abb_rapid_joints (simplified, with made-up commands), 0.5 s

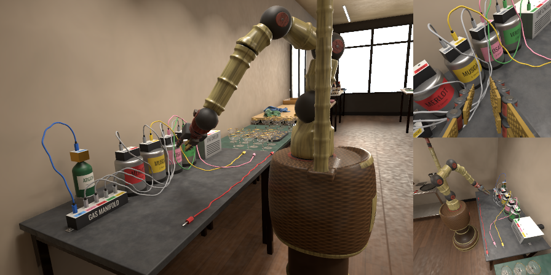R joints -41 -16 71 90 -85 56 -23, 549 150 989, 74 -46 -50, -63 -73 -26, 28. Torso joints 206. Base. Camera -141 1105 1265, 50 -84 -21, -87 -50 -6
MoveAbsJ [-41.2,-15.5,70.5,90.5,-84.9,56.1,-22.9], v10, fine, tool0;
g_MoveTo 27.7;
Set_torso [206.2];
Set_base [0.0,0.0,0.0];

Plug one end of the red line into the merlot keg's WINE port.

MoveAbsJ [-47.7,-11.8,64.1,87.5,-41.6,48.7,-29.9], v400, fine, tool0;
Set_torso [209.1];
